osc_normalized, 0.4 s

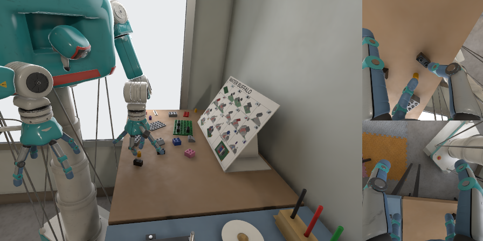R 272 -201 145, 0 1 -100, 0 100 1, 126, tips 0 -73 123, 72 0 123, 0 72 123, -72 0 123. L 327 64 66, 0 0 -100, 22 -97 0, 28, tips 0 21 124, 92 0 112, 0 -21 123, -94 0 111. Base. Camera 738 -415 478, -41 81 -42, 88 48 6

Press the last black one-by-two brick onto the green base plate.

[0.000, 0.000, 0.000, 0.000, 0.000, 0.000, -1.00, 0.000, 0.000, 0.000, 0.000, 0.000, 0.000, 0.000, 0.000, 0.000, 0.000, 0.000, 0.000, 0.007, -0.021, -0.017, -0.003, -0.007, -0.002, 0.55, 0.000, 0.000, 0.000, 0.000, 0.000, 0.000, 0.000, 0.000, 0.000, 0.000, 0.000, 0.000, 0.000, 0.000, 0.000]
